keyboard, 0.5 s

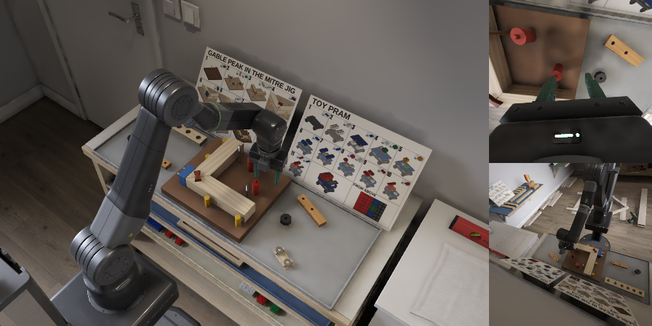R 73 1095 893, 0 100 0, 91 0 -42, 56. Base. Camera 1226, 0 75 66, 100 0 0

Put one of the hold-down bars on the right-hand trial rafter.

> d68 f20 s23 q24
